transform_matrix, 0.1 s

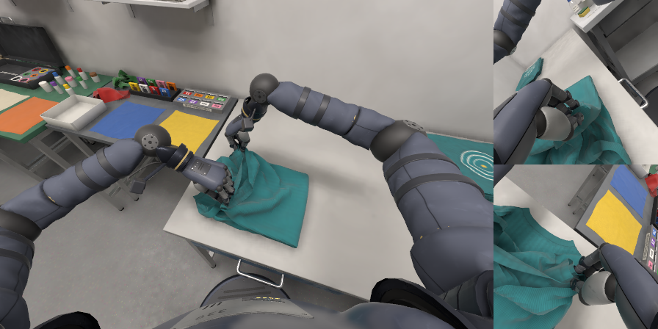R 536 -30 938, -9 -23 -97, 37 90 -24, 0, tips 15 51 120, 22 59 127, 3 57 126, -13 49 122, -27 51 109. L 360 43 937, -9 -22 -97, 37 90 -24, 0, tips 19 -50 120, 21 -63 127, 3 -52 123, -12 -51 122, -27 -52 109. Base. Head -5 52. Camera 125 -7 1385, 61 -5 -79, -9 -100 0
right matrix: -0.925 0.369 -0.090 0.536 0.380 0.897 -0.227 -0.030 -0.003 -0.244 -0.970 0.938; gripper: 0.000; thumb: 0.015 0.051 0.120; index: 0.022 0.059 0.127; middle: 0.003 0.057 0.126; ring: -0.013 0.049 0.122; little: -0.027 0.051 0.109
left matrix: -0.924 0.372 -0.089 0.360 0.383 0.897 -0.222 0.043 -0.003 -0.239 -0.971 0.937; gripper: 0.000; thumb: 0.019 -0.050 0.120; index: 0.021 -0.063 0.127; middle: 0.003 -0.052 0.123; ring: -0.012 -0.051 0.122; little: -0.027 -0.052 0.109
base: 0.000 0.000 0.000
head: -0.087 0.907

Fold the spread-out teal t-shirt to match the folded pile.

right matrix: -0.925 0.366 -0.101 0.541 0.380 0.890 -0.251 -0.021 -0.002 -0.271 -0.963 0.930; thumb: 0.020 0.079 0.101; index: 0.019 0.030 0.113; middle: 0.004 0.044 0.120; ring: -0.013 0.050 0.122
left matrix: -0.924 0.370 -0.099 0.363 0.383 0.893 -0.238 0.053 0.000 -0.257 -0.966 0.930; thumb: 0.021 -0.079 0.101; index: 0.020 -0.032 0.114; middle: 0.004 -0.044 0.119
